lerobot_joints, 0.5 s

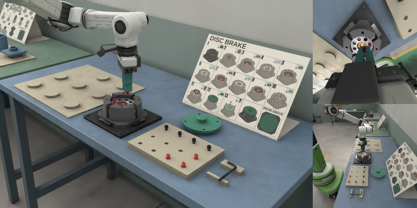R joints -35 62 96 114 -62 -96 -48, 654 -173 127, 0 0 -100, -50 -87 0, 10. Torso joints 566. Base. Camera -156 -1061 641, 66 61 -43, 69 -73 3
{"j1.pos": -35.0, "j2.pos": 62.2, "j3.pos": 95.8, "j4.pos": 113.6, "j5.pos": -62.1, "j6.pos": -95.8, "j7.pos": -48.4, "grip.pos": 11, "t1.pos": 566.2, "forward.pos": 0.0, "left.pos": 0.0, "turn_left.pos": 0.0}

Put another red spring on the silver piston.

{"j1.pos": -43.7, "j2.pos": 62.9, "j3.pos": 99.9, "j4.pos": 114.5, "j5.pos": -61.4, "j6.pos": -93.0, "j7.pos": -42.4, "grip.pos": 0, "t1.pos": 565.0, "forward.pos": 0.0, "left.pos": 0.0, "turn_left.pos": 0.0}
